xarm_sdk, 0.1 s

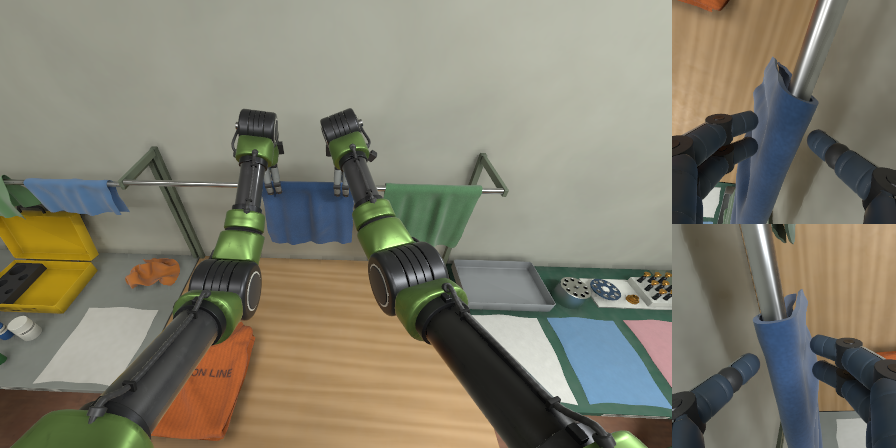R 830 21 1360, 14 0 -99, -99 7 -14, 40, tips 0 -28 145, 12 29 147, -12 30 147. L 828 219 1361, 14 0 -99, 97 22 14, 38, tips 0 27 145, 12 -28 146, -12 -28 146. Base. Head 3 42. Camera 122 6 1854, 74 4 -67, 5 -100 0
right.set_servo_cartesian([829.7, 20.9, 1360.4, -172.0, 0.7, -94.1])
right.set_gripper_position(271)
right.move_thumb(0.0, -28.0, 145.4)
right.move_index(11.5, 28.7, 146.5)
right.move_middle(-11.5, 29.9, 146.7)
left.set_servo_cartesian([827.9, 219.3, 1360.7, 172.2, 1.8, 102.6])
left.set_gripper_position(257)
left.move_thumb(0.0, 27.1, 144.9)
left.move_index(11.5, -28.4, 146.2)
left.move_middle(-11.5, -27.9, 146.2)
base.move(0.0, 0.0, 0.0)
head.move(2.9, 42.1)

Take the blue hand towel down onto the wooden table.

right.set_servo_cartesian([829.4, 20.7, 1359.1, -172.0, 0.7, -94.1])
right.set_gripper_position(256)
right.move_thumb(0.0, -28.5, 145.3)
right.move_index(11.5, 27.0, 146.5)
right.move_middle(-11.5, 26.9, 146.7)
left.set_servo_cartesian([827.8, 219.1, 1359.6, 172.2, 1.8, 102.6])
left.set_gripper_position(259)
left.move_thumb(0.0, 28.2, 145.1)
left.move_index(11.5, -28.1, 146.2)
left.move_middle(-11.5, -27.3, 146.3)
head.move(3.0, 42.2)
